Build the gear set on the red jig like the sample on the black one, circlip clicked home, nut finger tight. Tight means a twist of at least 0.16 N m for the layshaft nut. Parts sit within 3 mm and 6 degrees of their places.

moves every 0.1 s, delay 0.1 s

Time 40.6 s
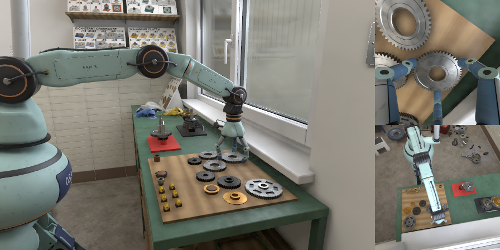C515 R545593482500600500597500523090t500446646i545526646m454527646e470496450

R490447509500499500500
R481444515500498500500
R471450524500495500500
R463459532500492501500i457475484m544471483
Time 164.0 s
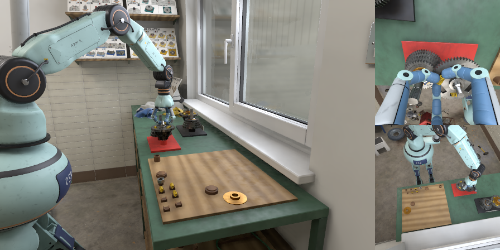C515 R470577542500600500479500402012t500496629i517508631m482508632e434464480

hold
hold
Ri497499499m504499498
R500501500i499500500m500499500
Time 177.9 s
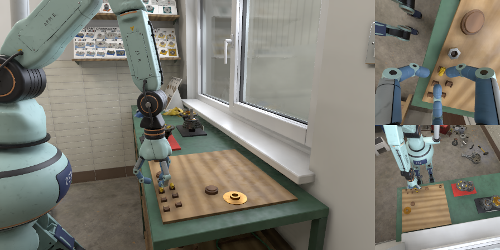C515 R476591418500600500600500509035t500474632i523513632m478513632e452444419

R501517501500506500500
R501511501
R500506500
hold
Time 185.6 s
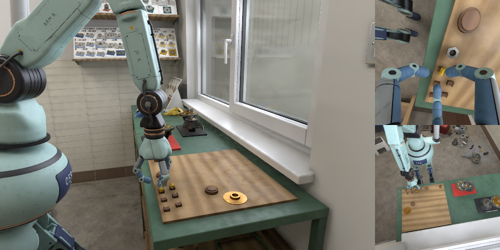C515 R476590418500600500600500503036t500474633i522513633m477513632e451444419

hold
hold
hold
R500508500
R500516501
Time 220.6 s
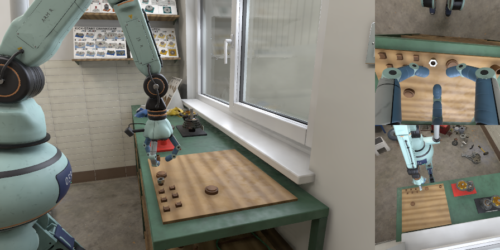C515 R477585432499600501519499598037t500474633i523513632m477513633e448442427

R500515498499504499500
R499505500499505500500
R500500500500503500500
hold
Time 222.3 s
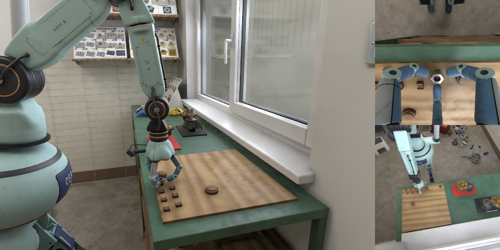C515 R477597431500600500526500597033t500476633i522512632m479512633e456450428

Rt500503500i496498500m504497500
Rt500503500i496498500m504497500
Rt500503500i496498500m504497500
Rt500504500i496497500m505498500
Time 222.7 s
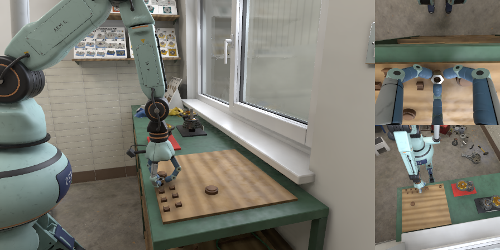C515 R477597431500600500526500597024t500480633i518510632m483509633e456450428

Rt500504500i496497500m505498500
Rt500501498i498498498m503499498
Rt500504496i493496494m507496494
Rt500508493i488493490m512493490
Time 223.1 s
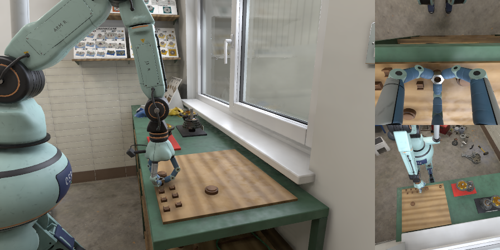C515 R477597431500600500526500597019t500482633i516509633m486508633e456450428

Rt500509494i487493491
hold
R500499500i488494493
R500494500
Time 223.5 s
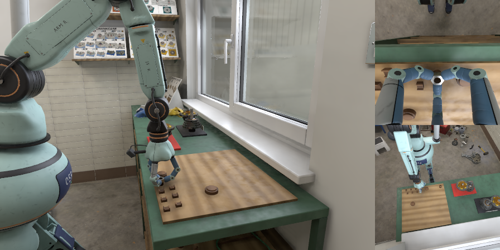C515 R477597431500600500526500597016t500483631i514508631m487507631e456450428

R500486500
R500475502500498500500
R500464506500494500500
R498458516500482500500
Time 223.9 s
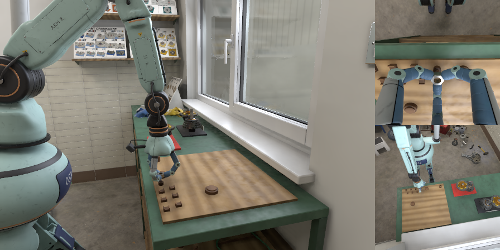C515 R477591432500600500525500597016t500483631i514508631m487507631e451445427

R497458527500470500500
R498465537500463500500
R498474542500461500500
R497482546500461501500
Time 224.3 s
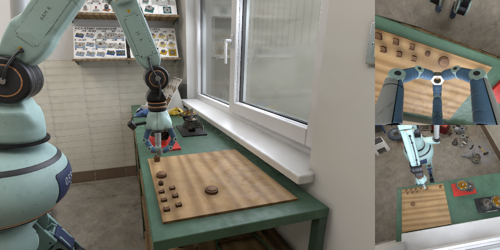C515 R476573445501600500478500598016t500483631i514508631m487507631e435433431

R497488548500461501500
R497493549500461500500
R497495549501461500500
R497497549501461500500
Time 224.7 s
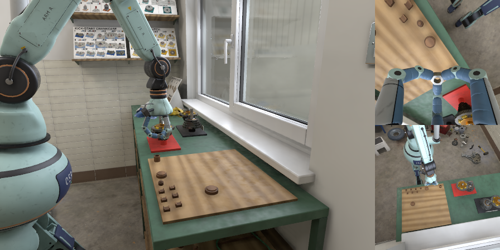C515 R474568466500600499427501568016t500483631i514508631m487507631e432433440

R497500549501461500500
R497500549501461500500
R496500550500461500500
R496500550500461500500
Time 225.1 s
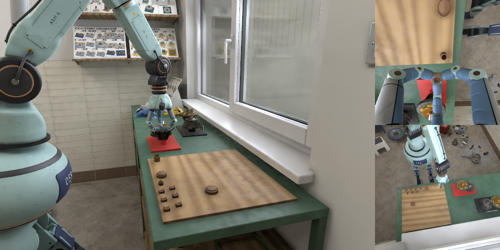C515 R472567487500600500401500515016t500483631i514508631m487507631e432438450

R497500549501461500500
R497500548501461500500
R497500549501462500500
R497500550501464500500
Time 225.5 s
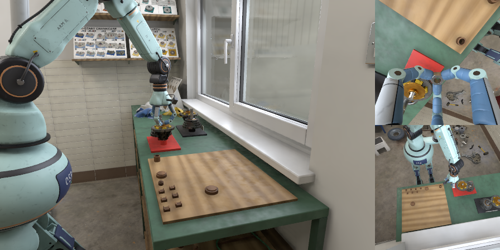C515 R470567509500600499410500456016t500483631i514508631m487507631e432444461

R497500548501469500500
R498500540500480500500
R498500528500491500500
R499500514501497500500
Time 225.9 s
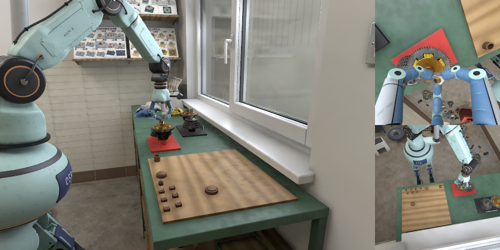C515 R469567528500600499433499425016t500483631i514508631m487507631e431452471

hold
hold
hold
hold
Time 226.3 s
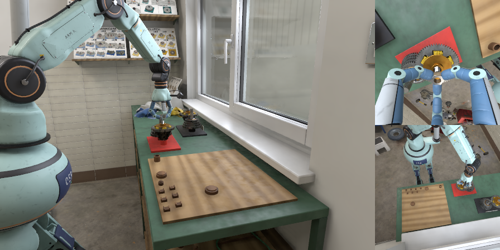C515 R468567530500600500434500425016t500483631i514508631m487507631e431452471

R500504500
R500507500
R500508500
R500508500
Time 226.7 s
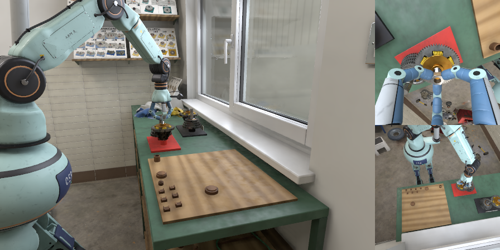C515 R468569530500600500434500425016t500483631i514508631m487507631e432453472

R500507500
R500505500t500507496i489493492m512493492
hold
hold
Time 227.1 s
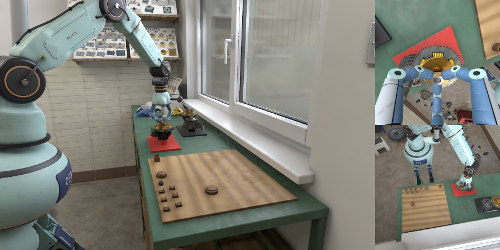C515 R468572530500600500434500425016t500483631i514508631m486507631e432454473

hold
R501500500500525500500
R501500500500549500500
R501500500500558500500
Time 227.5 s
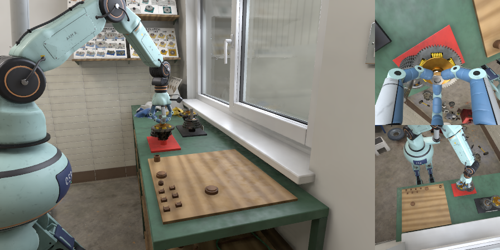C515 R468572530500600500417500444016t500483631i514508631m487507631e432454473

R500500500500559500500
R500500500500560501500
R500500499500560501500
R500500499500558500500
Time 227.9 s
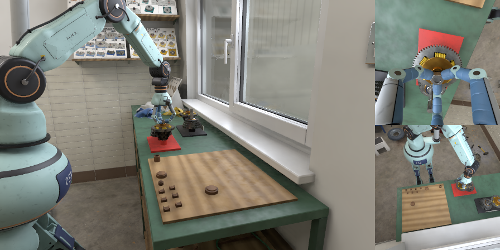C515 R468572531500600500404500529016t500483632i514508631m487507631e432455473

R500500499500559500500
R500500499500559501500
R500500499500559501500
R500500499500559500500
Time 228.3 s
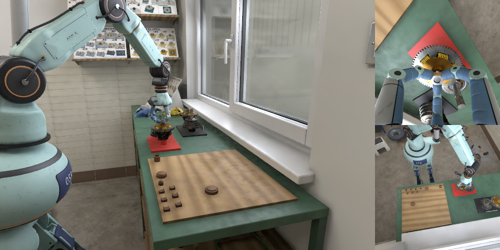C515 R468572531500600500452500588016t500483632i514508631m487507632e432455473

R499500499500558500500
R499500499500559500500
R499500500500559501500
R499500500500558501500
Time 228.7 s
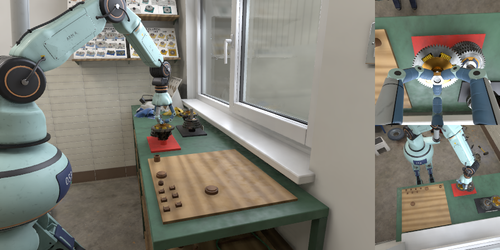C515 R469572531500600500539500592016t500483632i514508631m487507632e432455473

R499500500500559500500
R499500500500558500500
R499500500500559500500m511492491
R499500500500559500500
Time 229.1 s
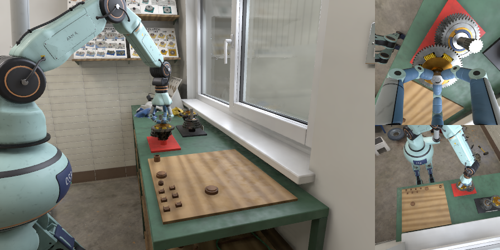C515 R469572530500600500598500517016t500483632i514508631m487507632e433455473

R499500501500559500500
R499500501500558500500
R499500501500558500500
R499500501500559500500
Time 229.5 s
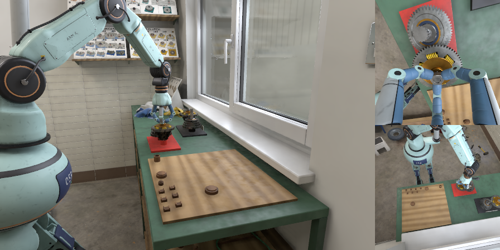C515 R468572530500600500575500434016t500483632i514508631m486507631e433455473

R500500501500559500500
R500500501500559500500
R500500501500556500500
R500500501500542500500
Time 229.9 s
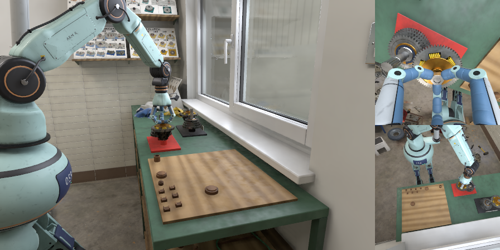C515 R468572530500600500497500400016t500483632i514508631m486507631e433455473

R500500501500526500500
R500500501500512500500
hold
hold
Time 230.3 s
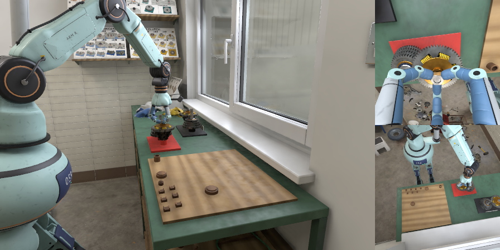C515 R468572530500600500464500407016t500483632i514508631m487507631e433455473

Rt500506497i491495494m509494494
R501499501500496500500t500502499i497498498m503498498
R501499501500477499500t500499500i501500500m499500500
R500499501500456499500t500497500i503501500m498501500
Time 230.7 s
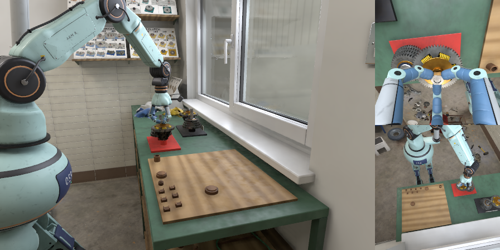C515 R468572530500600500477500403018t500482632i515509632m485507632e432454472

R500499500499446500500t500495500i504502500m497502500
R500500500499445500500
R500500500500445500500i502500499m498502499
R500500500500446500500
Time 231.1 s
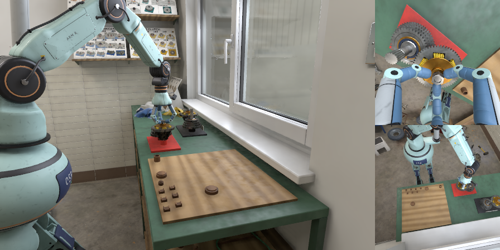C515 R468572531500600500556500417027t500478632i519511631m482509632e432454473

R500500500500446500500i501500500m498502500
R500500500500446500500i501501501
R500500500500446500500
R500500500500445500500t500499501i501501501m499501501
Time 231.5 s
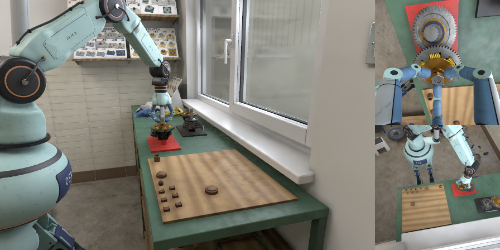C515 R468572531500600500599500485029t500477632i520511632m480511632e432454473

R500500500500445500500
R500500500500445500500
R500500500500445500500
R500500500500445500500
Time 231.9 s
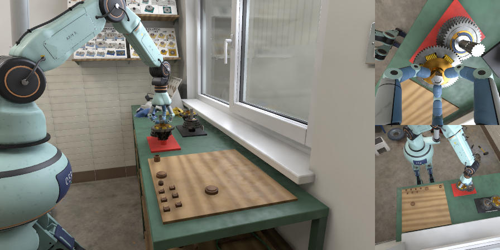C515 R468572531500600500578500563030t500476633i520512632m480511632e432454472

R500499500500445500500
R500499500500446500500
R500500500500446500500
R500500500500445500500
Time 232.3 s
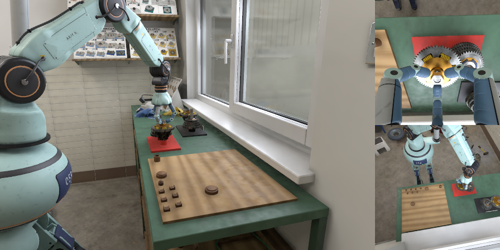C515 R468572531500600500517500598031t500476633i520512632m480511632e432454472

R500500500500445499500
R500500500500446499500
R500500500500445500500
R500500500500444500500
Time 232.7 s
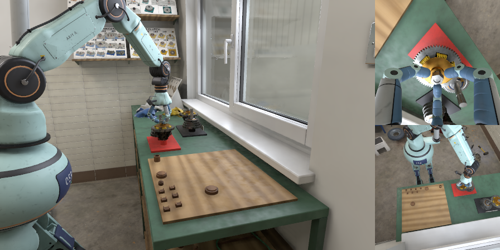C515 R468572531500600500438500579031t500476633i520512632m480511632e432454472

R500500500500446499500
R500500500500446499500
R500500500500446500500
R500500500500445500500
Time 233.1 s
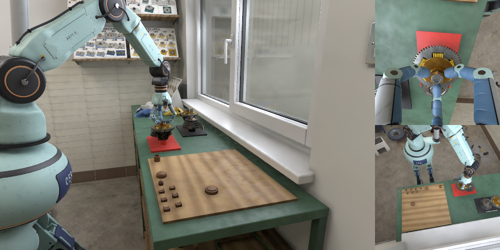C515 R468572531500600500400500497031t500476633i520512632m480511632e432454472

R500499500500446500500
R500499500500448499500
R500500500500461499500
R500500500500475500500
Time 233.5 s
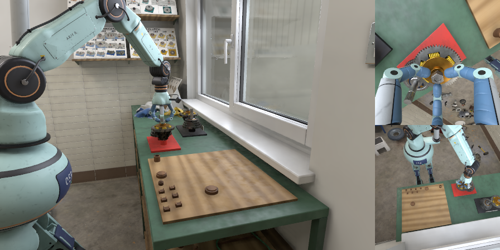C515 R468571531500600500427500431031t500476633i520512632m480511632e432454472

R500500500500488500500
R500500500500497500500
R500500500
hold
Rt500506500i496498500m504498500
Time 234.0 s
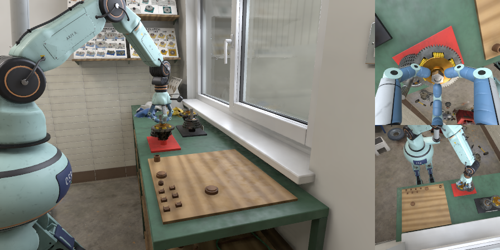C515 R468571531500600500435500424031t500476633i520512632m480511632e432454472

R500501500
Ri496498500m504498500
Rt500499500i496498500m504498500
Rt500499499i499500500m501500500
Rt500503497i495497496m505497496
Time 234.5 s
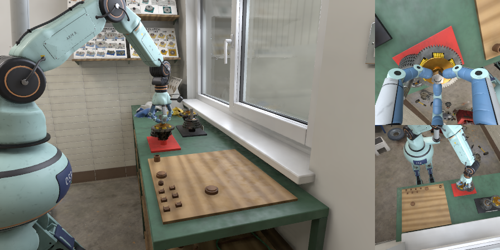C515 R468572530500600500435500424023t500480633i517510633m484509633e432454473

Rt500508495i491494493m509494493
Rt500507496m509495494
R500500500500504500500t500506497i492495495m508495495
R500500500500523500500i492495495
R500500500500543500500
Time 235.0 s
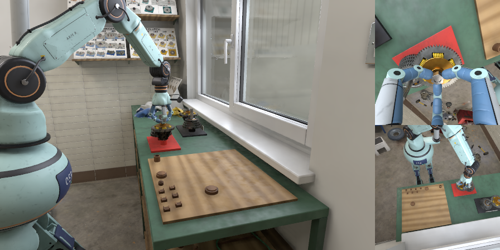C515 R468572531500600500433500426020t500482631i516509631m485509632e432454473

R500500500500552500500i491495494m509495494
R500500500500555500500t500507496i490494493m510494493
R500500500500555501500t500508495i489493492m511493492
R500500500500555501500
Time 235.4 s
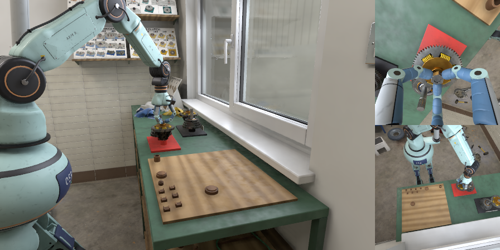C515 R468572531500600500400500499019t500482631i515509631m485508631e432454473

R500499500500555500500
R500499500500554500500t500508496
R500499500500555500500
R500499499500556500500
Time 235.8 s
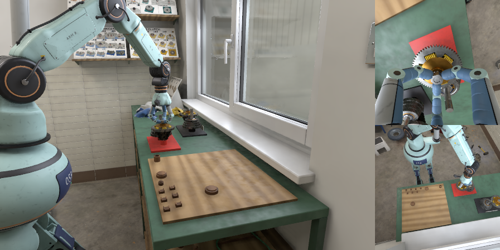C515 R468572531500600500432500573019t500482631i515509631m485507631e432454473

R500499500500555501500
R500499500500554501500
R500499500500555500500i490492493m513495492
R500500500500555500500
